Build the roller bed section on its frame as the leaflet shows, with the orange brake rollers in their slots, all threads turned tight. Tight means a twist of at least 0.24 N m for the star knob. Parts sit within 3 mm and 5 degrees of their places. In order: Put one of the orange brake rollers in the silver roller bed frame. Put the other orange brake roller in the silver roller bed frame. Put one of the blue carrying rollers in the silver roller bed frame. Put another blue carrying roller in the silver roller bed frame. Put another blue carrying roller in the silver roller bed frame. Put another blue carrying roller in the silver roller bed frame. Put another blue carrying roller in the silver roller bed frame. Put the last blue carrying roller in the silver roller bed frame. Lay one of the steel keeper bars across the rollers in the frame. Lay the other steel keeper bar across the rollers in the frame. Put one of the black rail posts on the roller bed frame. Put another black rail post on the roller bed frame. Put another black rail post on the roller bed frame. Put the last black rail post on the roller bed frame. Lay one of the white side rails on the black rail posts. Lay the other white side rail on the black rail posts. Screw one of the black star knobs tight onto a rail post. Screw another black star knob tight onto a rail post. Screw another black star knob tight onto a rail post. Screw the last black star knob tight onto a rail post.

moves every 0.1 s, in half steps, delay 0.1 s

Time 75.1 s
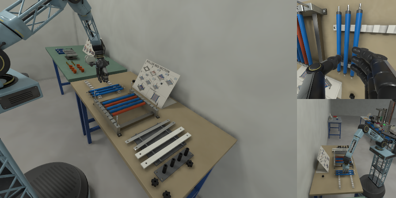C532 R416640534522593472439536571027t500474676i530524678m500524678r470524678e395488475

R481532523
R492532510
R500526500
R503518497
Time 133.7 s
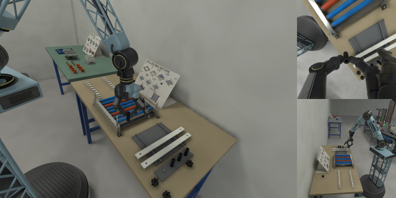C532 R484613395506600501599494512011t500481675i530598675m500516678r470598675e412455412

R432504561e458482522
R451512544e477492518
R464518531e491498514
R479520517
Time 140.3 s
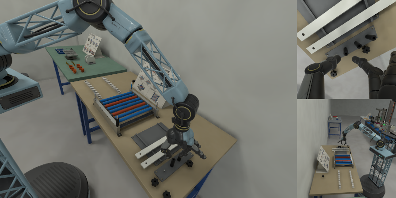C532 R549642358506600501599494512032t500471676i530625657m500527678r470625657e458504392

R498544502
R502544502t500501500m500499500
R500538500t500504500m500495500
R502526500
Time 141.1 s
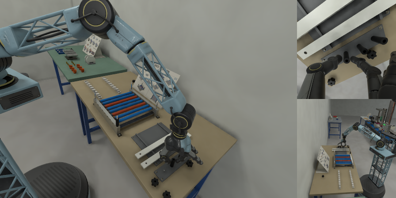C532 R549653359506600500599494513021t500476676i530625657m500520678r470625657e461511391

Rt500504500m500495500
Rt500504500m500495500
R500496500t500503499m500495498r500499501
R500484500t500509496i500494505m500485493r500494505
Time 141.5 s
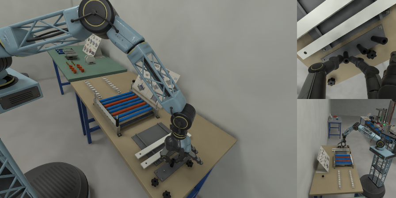C532 R549653359506600500599494513015t500479676i530625657m500517679r470625657e461511391

R498468502t500515493i500493506m500476488r500493506
R488450511t500516493i500493506m500476488r500493506
R474442522t500516494i500492506m500476489r500492506
R450444540i500492506r500492506e465432537
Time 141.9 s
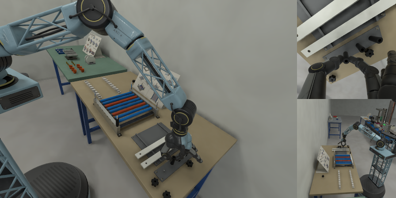C532 R548647359506600500599494513012t500480675i530619662m500515677r470619662e459507392

R429450559500500502500i500492506r500492506e455424547
R415454575i500492505r500492505e447418553
R410456580i500492505r500492505e440420553
R406460581i500493504e436424554
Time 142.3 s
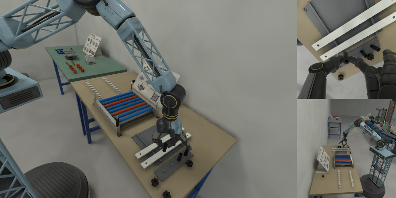C532 R535637371506600501599494513011t500480675i530610669m500515677r470610669e450491401

R404464584i500492504r500493504e434430550
R402466584e431434549
R402468584500500502500i500494503e431438547
R402470584i500495502r500497501
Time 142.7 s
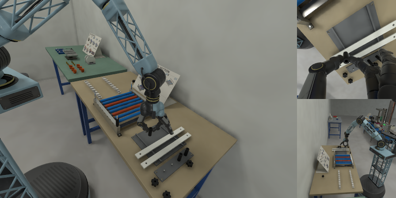C532 R515629387506600501599494513011t500480675i530600674m500515677r470601674e436475411

R403472586
R403474586
R403474586i500499501r500497501
R402476584
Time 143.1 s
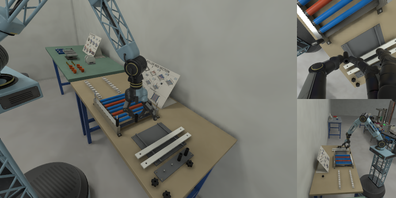C532 R495623405506600501599493513011t500480675i530595676m500515677r470598675e420463419

R402476584
R403478586
R403480586
R403482586e420474535
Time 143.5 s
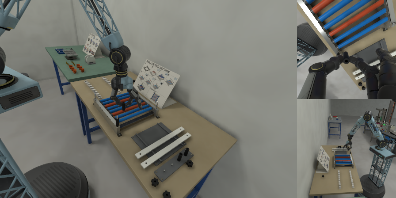C532 R474618422506600501599494513011t500480675i530595677m500515677r470596676e403454426

R402484584e419476533
R403486586
R406488581e432478509
R406490581e443478495
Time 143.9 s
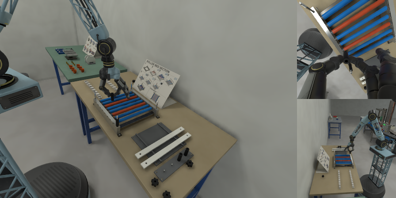C532 R454615439506600501599494513011t500480675i530595677m500515677r470596676e386449432

R406492581e456480488
R406496583e456486498
R406500583e452494513
R416506573e454500523
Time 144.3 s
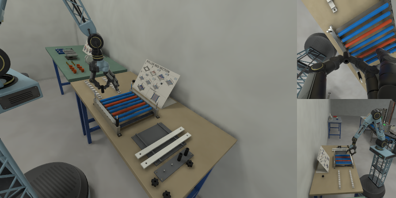C532 R431613458506600500599494513011t500480675i530595677m500515677r470596676e372445432

R431508559e465502525
R450512542e479504523
R464514531e488506519
R479516517e499508515
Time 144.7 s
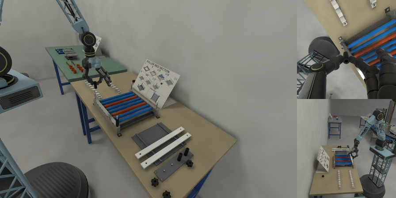C532 R418615469506600500599494513011t500480675i530595677m500515677r470596676e366446438

R493516506e509508510
R500510500e510504506
Re506502501
hold
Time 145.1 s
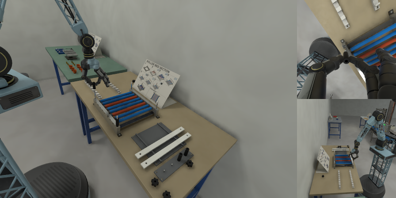C532 R416618471506600500599494513011t500480675i530595677m500515677r470596676e367447439

R500500500
hold
hold
hold
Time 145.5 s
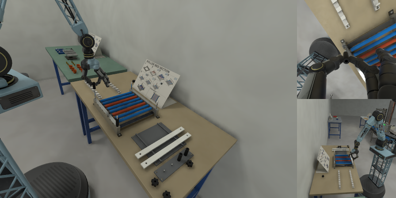C532 R416618471506600500599494513011t500480675i530595677m500515677r470596676e367447439

R500508498
R499516496
R501520496
R500518498
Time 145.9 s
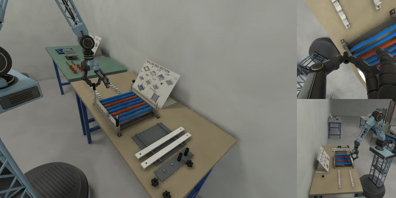C532 R416620471506600500599494513011t500480675i530595677m500515677r470596676e368447440

R500514500
R500510500
R500506500
R500502500
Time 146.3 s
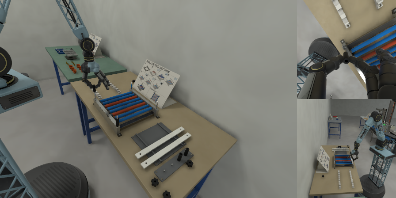C532 R416623470506600500599494513011t500480675i530595677m500515677r470596676e371449442

hold
hold
R500512500
R500528500
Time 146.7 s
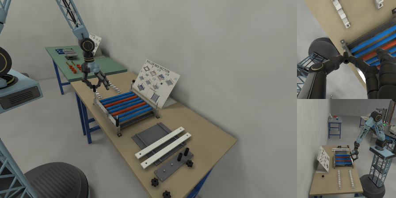C532 R416624470506600500599494513011t500480675i530595677m500515677r470596676e371450443

R500546500
R500554500
R500552500
R500544500t500512495m500481492
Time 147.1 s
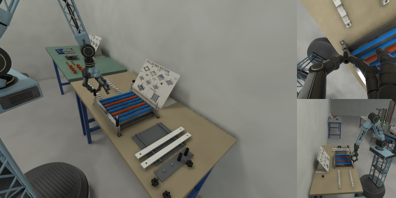C532 R416633470505600500599495513011t500481675i530595677m500515677r470596676e377454448

R500530500t500504499m500493498
R500518500t500499500m500501500
R500510500
Rt500499500
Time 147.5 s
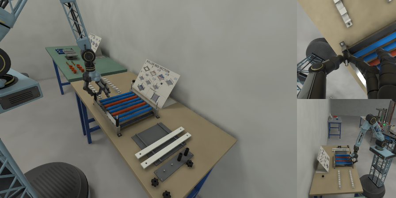C532 R416638470505600500599495513015t500479675i530595677m500517678r470596676e383459452

R500500500t500499500m500500499
Rt500497500m500502500
Rt500493500i500510495m500508500r500510495
Rt500493500i500517491m500508500r500517491
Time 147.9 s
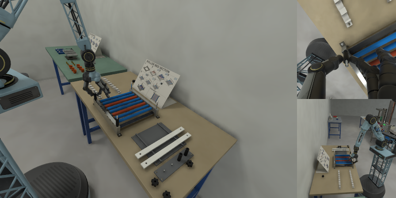C532 R416639471506600500599494513018t500477675i530595677m500519678r470596676e383459452

Rt500495500i500517490m500506500r500517490
R500496500t500499500i500515490r500516489
R500484500i500511492r500513490
R498468498t500499500i500511491m500501500r500510492
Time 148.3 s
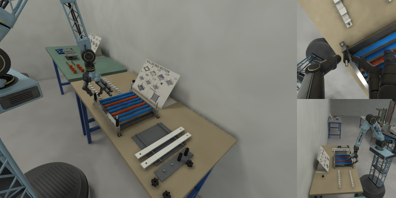C532 R416637471506600501599494513030t500472675i530617664m500526678r470618663e382458451

R497448497i500508493r500506495
R505436493r500503497
R526438478i500505496r500502498
R550450460
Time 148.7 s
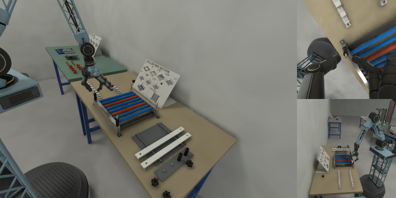C532 R417627469506600501599494513032t500471676i530621660m500526678r470623658e376452446

R577462443i500503497
R593472431i500501499
R599482424
R603488423
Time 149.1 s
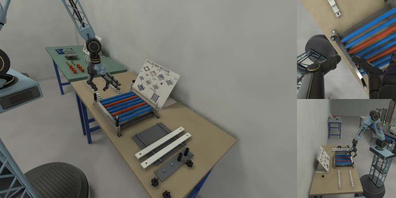C532 R433620457505600501599495513032t500471676i530625657m500526678r470624657e380448435

R605492422
R603496423
R603500423
R603504423
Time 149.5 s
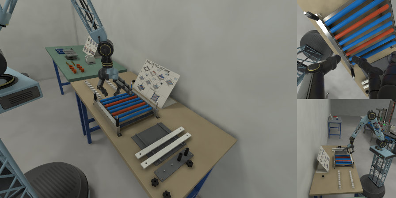C532 R455618442505600501599495513032t500471676i530625657m500526678r470624657e392449427

R603506423
R603506423e563528477
R603506423500502498500e563530477
R604508425e564532473
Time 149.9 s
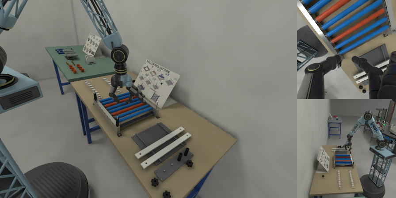C532 R477619426505600501599495513032t500471676i530625657m500526678r470624657e406454421

R603512423e566536466
R603512423e566538464
R602514425e566542464
R602514425e566544464
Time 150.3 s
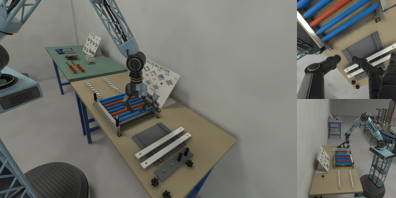C532 R498622410505600501599495512032t500471676i530625657m500526678r470624657e420462414

R602516425e565550462
R604516425e563552461
R602520425e562558459
R602520425e562562457
